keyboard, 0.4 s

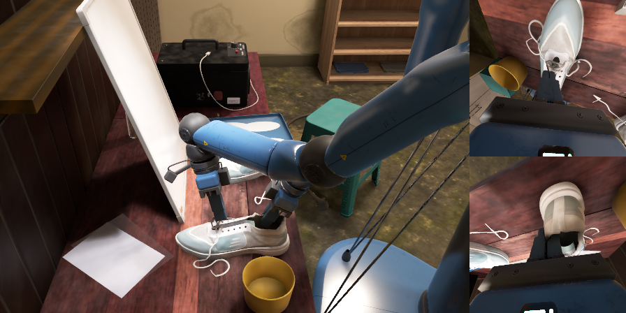R 89 768 759, -42 91 4, -13 -1 -99, 8. L -28 718 725, 25 92 -29, 4 29 96, 0. Base. Camera 825, 1 60 80, 100 -1 0

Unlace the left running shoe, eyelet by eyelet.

R> x8 L> a9 r19 s36 i6 q1 j5
